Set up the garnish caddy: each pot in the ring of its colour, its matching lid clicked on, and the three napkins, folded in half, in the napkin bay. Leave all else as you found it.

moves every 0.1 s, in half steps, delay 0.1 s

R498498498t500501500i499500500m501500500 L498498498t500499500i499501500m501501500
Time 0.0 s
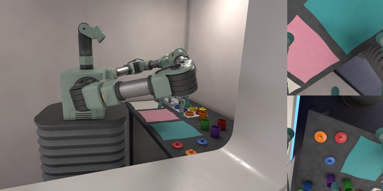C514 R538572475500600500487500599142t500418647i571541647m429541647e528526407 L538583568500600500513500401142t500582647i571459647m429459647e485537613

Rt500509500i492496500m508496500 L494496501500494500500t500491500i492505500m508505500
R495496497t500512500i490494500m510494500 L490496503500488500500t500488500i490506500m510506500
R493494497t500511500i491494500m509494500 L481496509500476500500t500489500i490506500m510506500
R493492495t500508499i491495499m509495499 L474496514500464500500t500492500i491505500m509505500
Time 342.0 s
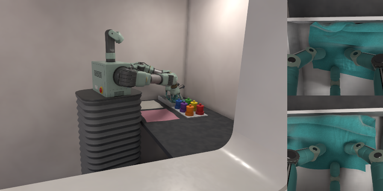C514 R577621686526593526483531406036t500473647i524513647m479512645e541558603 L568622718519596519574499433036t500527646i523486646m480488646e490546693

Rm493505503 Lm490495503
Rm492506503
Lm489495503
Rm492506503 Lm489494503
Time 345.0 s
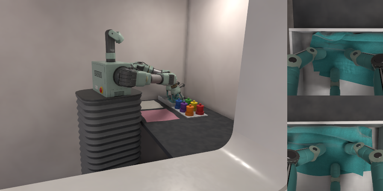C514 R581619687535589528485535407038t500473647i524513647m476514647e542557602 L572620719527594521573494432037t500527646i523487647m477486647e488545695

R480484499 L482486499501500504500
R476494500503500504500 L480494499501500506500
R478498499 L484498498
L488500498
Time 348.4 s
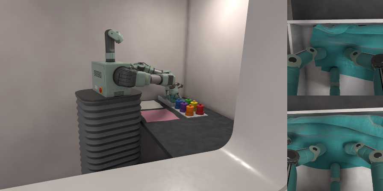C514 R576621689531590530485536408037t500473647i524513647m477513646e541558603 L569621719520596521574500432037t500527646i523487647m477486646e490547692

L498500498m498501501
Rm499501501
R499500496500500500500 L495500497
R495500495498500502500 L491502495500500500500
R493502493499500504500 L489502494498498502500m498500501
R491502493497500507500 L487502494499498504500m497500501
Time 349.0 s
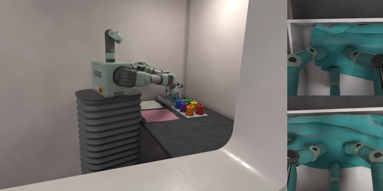C514 R576621689530591529484535408037t500473647i524513647m478513646e541558603 L568622719519596521573500432036t500527646i523487647m478487646e490547692

R489502494497498507500m498502501 L485502492499498504500
R487502492497498507500m496503502 L485502492499500506500m494498502
R485500492497500507500m495504502 L483502492497500507500m493497502
R485502492497500508500 L483502492m492496502
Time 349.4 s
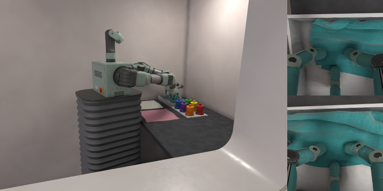C514 R575621689527592528484533407035t500473647i524513647m480511645e540558604 L567622719517597520574501433034t500527646i523487647m480489645e489546693

R485502492497500508500m493505502 L482502490497500505500m491496503
R487502492497500507500m492506503 L483504492497500505500m490495503
R485502492497500507500 L483504492497498507500m490495503
R485504492497500507500m491507503 L483504492497498507500m489494503
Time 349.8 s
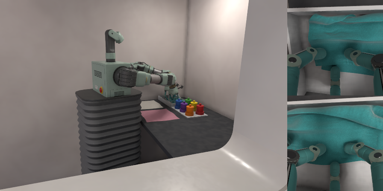C514 R573622688524593527482531407035t500473647i524513647m480511645e539558605 L565622718514597518574502433035t500527646i523487647m480489645e489546693

R485504492497500508500m490508503 L482504490m488494504
R485504492497498508500m489508504 L482504490497500507500m487493504
R483504492497498508500m488509504 L480506491
R481504493497498508500m487510504 L481506493497500507500m486493504
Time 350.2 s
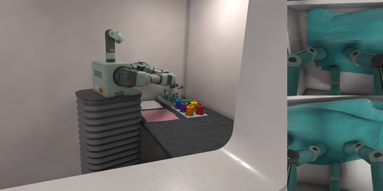C514 R572622688520595525482529406035t500473647i524513647m481511645e539558605 L563622718511598517574503433035t500527646i523487647m480488645e489546693

R481504493495500507500m486510504 L480506491497500507500
R481504493495500507500m485511504 L481504493497498507500m485492504
R483504492497500507500m485511504 L483504492m484492504
Rm484511504
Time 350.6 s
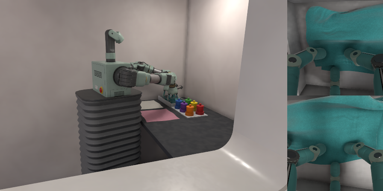C514 R570622687516596523481526405035t500473647i524513647m480512645e537557607 L561622717508598516574505433036t500527646i523487647m479487646e489545693

Lm485493504
Rm483511505 Lm485493504
hold
Rm483512505 Lm484493504
Rm482512505
R491498495 L493498497
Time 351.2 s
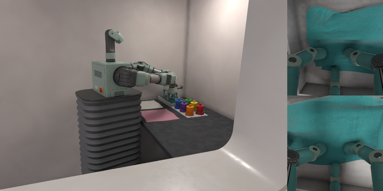C514 R570622687515596523481526405036t500473647i524513647m478512646e537557607 L561622717507599516574505433037t500527646i523487647m477487646e489545694

R493490493 L493490497m484493504
R495480493m482512504 L495478497m485493504
R499468492 L498466498
R506454489499500496500m490507501 L504452499501500496500m495498501
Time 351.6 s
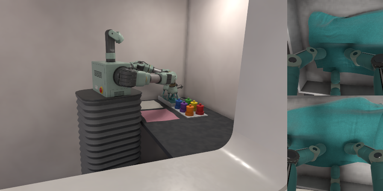C514 R569620687514596523481525405045t500473647i524513647m467520650e538556606 L560621717507599515574505433046t500527646i523487647m466481650e489544694

R514442484499502494500m501499499 L508442501503500493500m508504498
R519438477499502490500m512492498 L512438500505500491500m513506497
R523438474499504490500m514491497 L514436500504500489500
R524438474498504488500m511492497 L514438502504498487500m507503498
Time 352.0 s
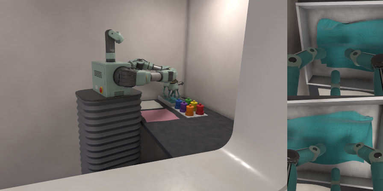C514 R572612685518596522481525405045t500473647i524513647m468519649e540551604 L562612717510598517575504434041t500527646i523487647m472484648e488539694

R524440474498504488500m506496498 L514438502504498485500
R526442474498504488500m503498499 L514440502506498485500m502501499
R526442474498504488500 L514440502506500487500
R526440474498504488500 L516440502506500487500
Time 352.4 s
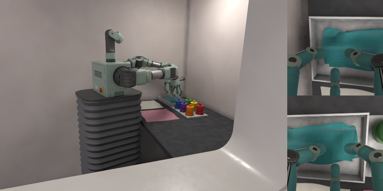C514 R577602682525595520480526405038t500473647i524513647m476514647e544545601 L566602718518596519575499434038t500527646i523487647m476486647e486533696

R526440474498504488500 L516440502504500487500
R523446476499502490500 L514446500504498487500
R519454481499502490500 L510452501504498489500
R514464484499502492500 L508464499503500492500
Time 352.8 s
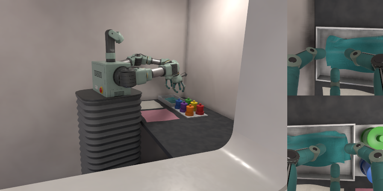C514 R581593678531593519480526406038t500473647i524513647m476514647e546539598 L569593719525594522575495435038t500527646i523487647m476486646e484529696

R510472488 L506472499
R507482491 L502482498501500496500
hold
hold
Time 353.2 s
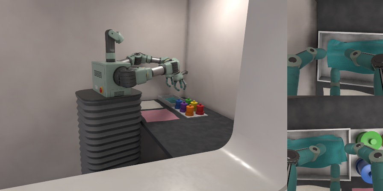C514 R583589677534592518480526406038t500473647i524513647m476514647e547535597 L570589720528593523575494434038t500527646i523487647m476486646e483527696

hold
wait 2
Le514500488
hold
hold
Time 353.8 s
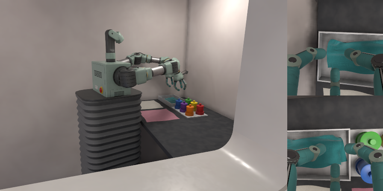C514 R584589677534592518480526406038t500473647i524513647m476514647e547535597 L570589720528593523575494434038t500527646i523487647m476486646e483526697

hold
L497496496
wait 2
R494498487500502500500t500493500i505503500m495503500 L494496489500498502500t500507500i507496500m494497500
R490496475498502502500t500485500i513508500m487507500 L491496481t500516500i514492500m487493500
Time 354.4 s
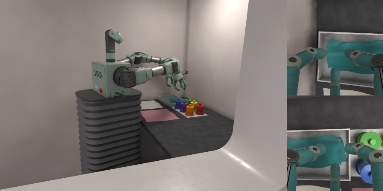C514 R584589677534592518480526406038t500473647i524513647m476514647e547535597 L570589720528593523575494434038t500527646i523487647m476486646e483525696

R486494460499504504500t500482500i516509500m484509500 L487496468499496504500t500518500i516491500m484491500
R482492446499506506500m488507500 L482496458497496507500
R476492433497508508500 L478496447495494509500
R472492421498510510500 L473494437496492511500
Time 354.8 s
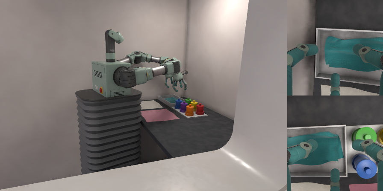C514 R582589672533593517478525406070t500456647i537521647m463521647e550534592 L568589716526594523577495436071t500544646i537479647m463479647e483523696

R466492408496512515500 L469494428496490513500
R460490397494514517500 L464494418496488515500
R457490389494514517500e540496415 L463494412496488515500
R457488385494514517500 L461494411496488515500
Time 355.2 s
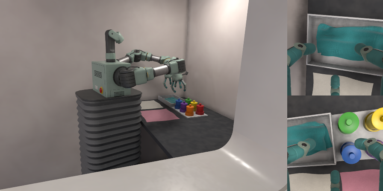C514 R576588658527595513470522407075t500454647i540523647m461523647e557531580 L564589705518596522580498440075t500546646i539477647m460477646e483519694

R459488385494514515500 L461494411494488515500
R459490387492516515500 L461496411494486515500
R455494387492516515500 L457500411494486515500
R453502390492516515500 L451504414496486513500
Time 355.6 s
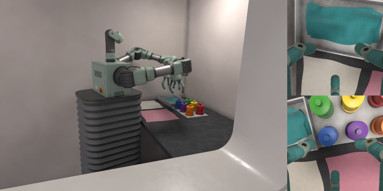C514 R569586640520598509461516409075t500454647i540523647m461523647e563530564 L557588691509598520584504446075t500546646i539477647m460477646e484514691

R450512392492518513500 L443510417495486509500
R448522394494518511500 L438518420495486507500
R444528397493520509500 L432524423494484503500
R443532399493520509500 L428528426494484501500
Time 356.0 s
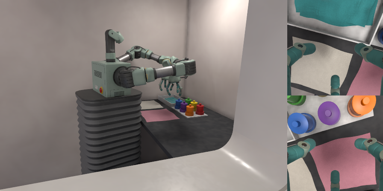C514 R561588622513599503451509413075t500454647i540523647m461523647e566531550 L549590677501598518588507453075t500546646i539477647m460477646e484512690

R441534402493520507500 L426530426494484501500
R441536402493520507500 L426530426492484501500
R443536401493520507500 L426530426492484501500
R443538401491520507500 L426532426494484501500
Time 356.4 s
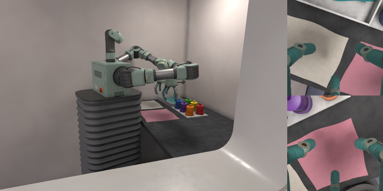C514 R552594605509600499441504419075t500454647i540523647m461523647e567535539 L537595665499599515592507461075t500546646i539477647m460477646e482512692

R445542403491520507500 L429536428494486501500
R446548409493520505500 L431542431494486501500
R454556424495516505500 L441552444496488501500
R463562441496512503500 L453560456496490501500
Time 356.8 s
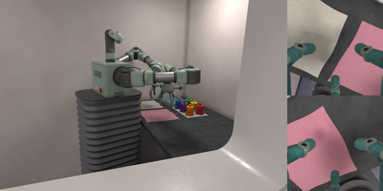C514 R543601589505600494432499426075t500454647i540523647m461523647e567541528 L525601653498599512595506468075t500546646i539477647m460477646e482515693

R474564461 L465562471498492502500
R482560476498504500500 L477560481
R490548487 L486548490
R493536493 L489536496
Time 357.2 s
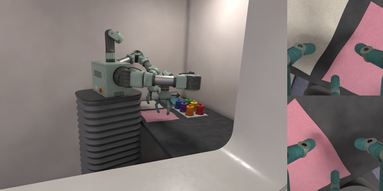C514 R538612581503600492428497430075t500454647i540523647m461523647e566549523 L519611647496599510596506473075t500546646i539477647m460477646e485522693

L492522497
R496508499
L498502500500498498500
L498498500
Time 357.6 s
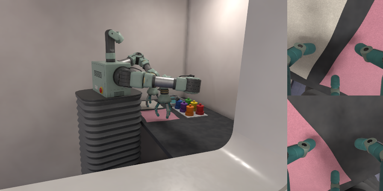C514 R537617580503600492428497431075t500454647i540523647m461523647e566552522 L518617646496599510596506473075t500546646i539477647m460477646e487526693

hold
hold
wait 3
R497498505 L499498504
R497498507
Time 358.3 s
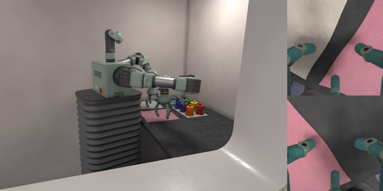C514 R537617580503600492428497431075t500454647i540523647m461523647e566552522 L518617646497599510596506474075t500546646i539477647m460477646e487526693

hold
L496498503
hold
hold
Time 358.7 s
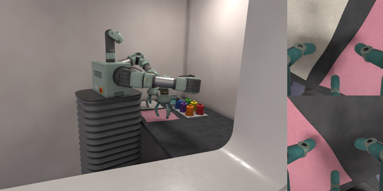C514 R537617581503600492428497431075t500454647i540523647m461523647e566552523 L518617646497599510596506474075t500546646i539477647m460477646e486526693

hold
R496504501 L498504498500502500500
R496512501 L498512498
R496522501 L497524496
R496528501 L497530496
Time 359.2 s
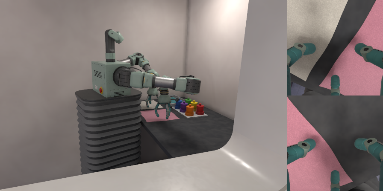C514 R537618581503600492428497431075t500454647i540523647m461523647e566553523 L518618646497599510596506473075t500546646i539477647m460477646e487527693

R496526503 L497530496500502500500
R496522503 L497524496
L497514496
R498506500500500500500
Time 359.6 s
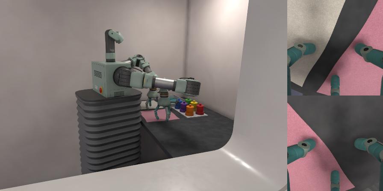C514 R537623581503600492428496431075t500454647i540523647m461523647e566556523 L518623646496599510596506473075t500546646i539477647m460477646e488530692

hold
hold
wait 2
L498500500
R498502500 L498504500
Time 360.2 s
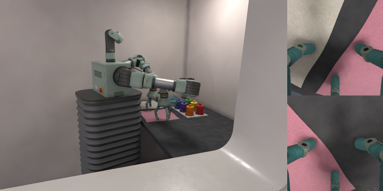C514 R537624581503600492428496431075t500454647i540523647m461523647e566557523 L518623645497599510596506473075t500546646i539477647m460477646e488531692

R498504500 L496506503
R498506498 L496506503
R496504499 L496506503
R496504499 L496506501
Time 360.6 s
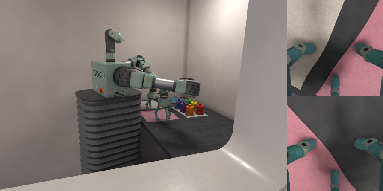C514 R537625581503600492428496431075t500454647i540523647m461523647e565557523 L518625646497599510596506473075t500546646i539477647m460477646e489532692

R496506501 L496506501
hold
R498504500
Rm498501501
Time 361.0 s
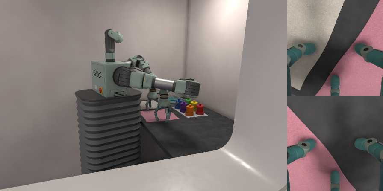C514 R537625581502600492428496431074t500454647i540523647m462522646e565558523 L518625646497599510596505473075t500546646i539477647m460477646e488532693

Rm498502501 L498504500
Lt500501501m500500501
Rm497502501
hold
Rt500499500
Rm496502502
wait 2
R498502500t500505500i495498500m503498501 Lt500495500i496503500m504503500
R498502502m504498500 L496504499
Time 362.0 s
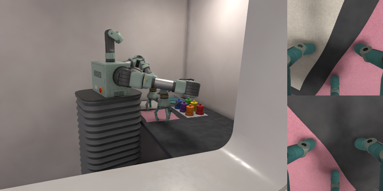C514 R537625581502600492428496431075t500454647i540523647m462522646e565558523 L518625646497599510596505473075t500545647i539477647m460477647e488532693

L497504496i496502500
R499504504t500505500i495497500m504497500 L497504494t500495500i495502500
R499504504t500505500i495497500m504497500 L497504494t500495500i495502500m504503500
R499502506t500505500m500499500 L497506494t500495500i495503500m500501500
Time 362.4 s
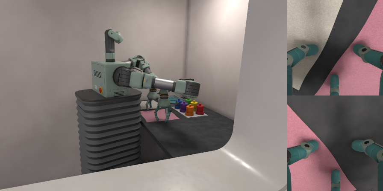C514 R537625581502600492428496431066t500460647i534520647m463523646e565558523 L519625645497599510596505473068t500542647i534480647m462477647e489532692

R497502507t500505500i495497500 L497506492t500494500i495503500
R497504507t500505500i495497500 Li495503500m498501500
R497504507t500505500i495497500 L495504493t500494500i495503500
R495502507t500505500i495497500 L495504493t500494500i495503500
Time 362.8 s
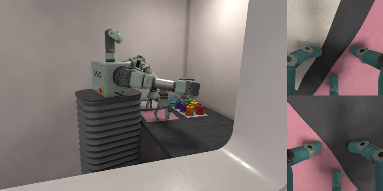C514 R537625582502600492428496431058t500465647i529517647m465525646e566558524 L519625645498599510596505473061t500539647i529483647m464476646e489532692

R495502507t500505500i495497500 L495506491t500494500i495503500
R495504507t500505500i495497500 Lt500494500i495503500
R495504507t500506500i495497500 L493506493t500494500i495503500
R495504507t500506500i495497500 L493506493t500494500i495503500
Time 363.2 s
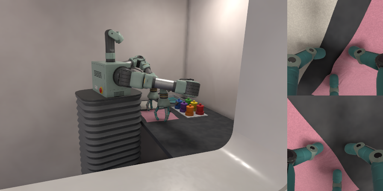C514 R537625583503600492428497431050t500469647i523513647m466525646e566558525 L520625644498599510596505473054t500534647i523487647m464476646e490532691

R495502507t500506500i495497500 L493506493t500494500i495503500
R493504507t500506500i495497500 L493506493t500493500i495503500
Rt500506500i495497500 L493506493t500499499i495503499
R493504505t500506500i495497500 L493506491i495503499
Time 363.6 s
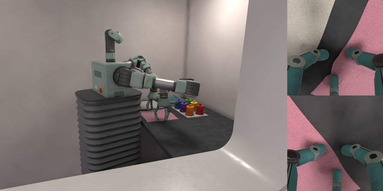C514 R537625584503600492428497431042t500474647i517510647m466524646e566558526 L520625643498599510596505473046t500530647i517490647m463477646e490532690

R493504505t500507499i495497499 Li495503500
R493504507t500507499i495497499 L495504493
Rt500507499i495497499m496498501 L497504492i496502501
R495502505t500506500i496497500 Li496503500
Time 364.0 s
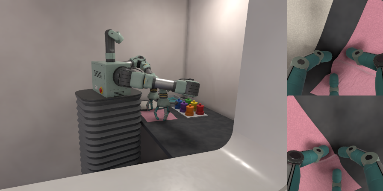C514 R536625585503600492428497431033t500480647i512507646m468523645e566558527 L519625642497599510596506473041t500530646i512493647m466477646e491533690

Rt500505500i496498500 Li495503500
R496504501t500505500i496498500 L495506497t500502501i495503500
Rt500506499i496498500 Li495503500
R496504499t500506499i496497500 L495504497i495503500
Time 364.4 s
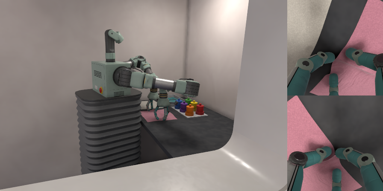C514 R536625585503600492428497430027t500484647i507505647m467523646e566558528 L520625642497599510596506473037t500529646i508496647m466477646e491533689

R496502499t500506499i496497500 Li494503499
Rt500505500i495497500 Lt500501501m498502501
R498502500t500505500i494497499 Lt500493498i490506493m509508499
R498504500t500505498i493495496m504495500 Lt500484494i482511485m519515494
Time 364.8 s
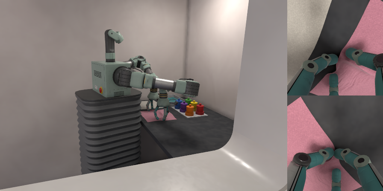C514 R536625585503600492428496430022t500489648i504504648m467522646e566558528 L520625642497599510596506473032t500529646i502499647m466477646e491533689

Rt500514492i483489487m516488495 Lt500478491i477513479m527519489
Rt500521487i475484478m526482490 Lt500483493i482510485m523515490
R500502500t500521487i477484478m527482489 L498500500t500489496i490506493m514508494
Ri481482481m516490493 L496500501t500494499i498502501m506504499
